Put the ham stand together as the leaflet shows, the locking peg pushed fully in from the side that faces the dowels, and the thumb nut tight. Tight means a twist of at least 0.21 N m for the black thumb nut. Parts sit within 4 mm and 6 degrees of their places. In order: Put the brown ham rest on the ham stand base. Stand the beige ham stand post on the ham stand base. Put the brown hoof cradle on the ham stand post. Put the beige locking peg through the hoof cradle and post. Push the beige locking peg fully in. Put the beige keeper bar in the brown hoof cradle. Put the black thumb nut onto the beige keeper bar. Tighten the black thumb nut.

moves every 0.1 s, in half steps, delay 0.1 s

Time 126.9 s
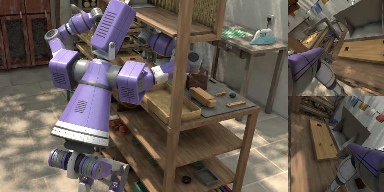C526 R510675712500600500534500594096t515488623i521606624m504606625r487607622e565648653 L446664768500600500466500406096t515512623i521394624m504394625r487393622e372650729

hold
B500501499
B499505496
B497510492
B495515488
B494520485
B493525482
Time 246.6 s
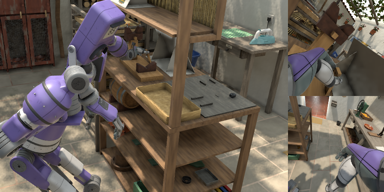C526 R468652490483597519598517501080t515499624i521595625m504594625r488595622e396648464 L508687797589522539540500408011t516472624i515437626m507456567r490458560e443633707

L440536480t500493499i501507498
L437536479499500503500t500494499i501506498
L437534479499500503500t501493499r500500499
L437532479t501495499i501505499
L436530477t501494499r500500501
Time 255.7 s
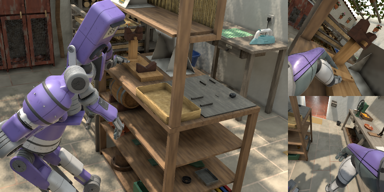C526 R468652490483597519598517501080t515499624i521595625m504594625r488595622e396648464 L478699785589526537538500408009t515469624i515435625m507455564r490458556e440628706

L500476500502500495500
L500468500502500495500
L499464498502498495500
L499454498504498494500
L501444502505500491500
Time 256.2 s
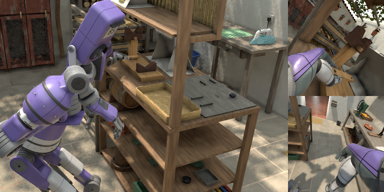C526 R468652490483597519598517501080t515499624i521595625m504594625r488595622e396648464 L478692785590522538539500408009t515469624i515435625m507455563r490457556e440624705

L504438503504500489500
L505436502502498490500
L508436503502498490500t501490498i501510498
L510438507505500491500
L509438509505500491500
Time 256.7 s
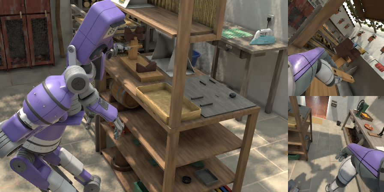C526 R468652490483597519598517501080t515499624i521595625m504594625r488595622e396648464 L479674786591513540540500408009t515469624i515435625m507455563r490457556e440614701

L510438511503500492500t501492498i501508498
L510438513502500495500t501494498i501506498
L509438515503500496500t501496499i501504499m500500502r500500501
L508438518503500496500m499501503r500501503
L507440521i501505499m499501504
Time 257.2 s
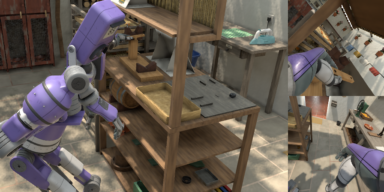C526 R468652490483597519598517501080t515499624i521595625m504594625r488595622e396648464 L482658789591507540540500408010t516470624i515434625m507455564r490457557e439607696

L507442525t501494498i501506498m500500502
L506444532i501507498
L501450539t501493498
L497456546t501490498i501510498m500500499r500500499
L494470545t501487496i501513496m500500498r500499498
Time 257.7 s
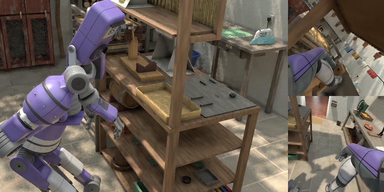C526 R468652490483597519598517501080t515499624i521595625m504594625r488595622e396648464 L483643798592506540540500408009t516469624i516435625m507456566r490458559e438604695

L494482538t501487496i502514496
L495492522t501488497i502512497m500499498r500499498
Lt501489497i502511497
hold
Lt501491498i501510498m500500499
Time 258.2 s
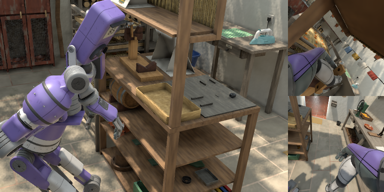C526 R468652490483597519598517501080t515499624i521595625m504594625r488595622e396648464 L482639805592506540540500408009t516469624i515435625m507455563r490457556e436608697

L501498502501500497500t501492498i501509498
L505484502503500492500i501508498
L511470504505500487500t500493498i501507498m500500501
L513462509506502484500t500495499i501505499m500500502r500501501
L511466519506502484500t500496499m500501503r500501502
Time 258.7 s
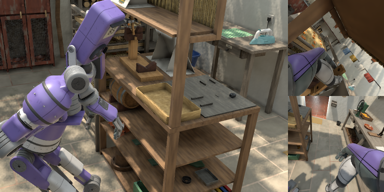C526 R468652490483597519598517501080t515499624i521595625m504594625r488595622e396648464 L483635805592498540540500408010t516469624i515435626m507455563r490457556e436608698

L505472529507500486500m500501503r500501503
L501480535505500491500
L493488536502500495500i500505499m500500502
L484494536
L473502528t500495499r500500501
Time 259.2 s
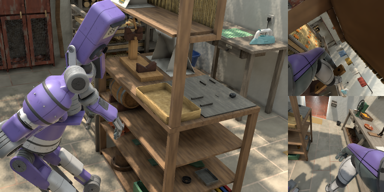C526 R468652490483597519598517501080t515499624i521595625m504594625r488595622e396648464 L483628814592489538539500408010t516470624i515435626m507456567r490458559e436617702

L466508516501500502500
L464516499498500505500
L466522489497500508500t500496499
L469524486496500511500
L471528489493500514500
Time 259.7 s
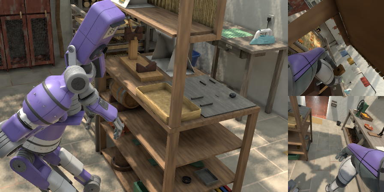C526 R468652490483597519598517501080t515499624i521595625m504594625r488595622e396648464 L475632815592493538538500408010t516470624i515434626m507456567r490458560e433619704

L473530490492500517500
L478530490494500516500
L483530492495500513500
L489524496495500509500
L496512497498500505500
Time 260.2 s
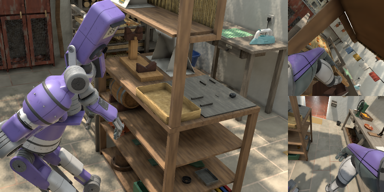C526 R468652490483597519598517501080t515499624i521595625m504594625r488595622e396648464 L469641812592507538539500408010t516470624i515435626m507456567r490458560e431616702

hold
L500502500
hold
L503500501
L511500504502498499500
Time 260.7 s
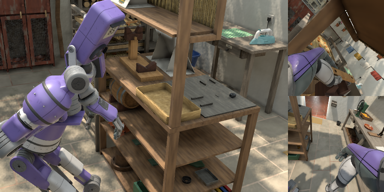C526 R468652490483597519598517501080t515499624i521595625m504594625r488595622e396648464 L468642812592509538539500408010t516470624i515435626m507456567r490458560e432616702

L521500508503496501500
L527498512504496503500
L530496512504498503500
L530498512503498501500
L529498511
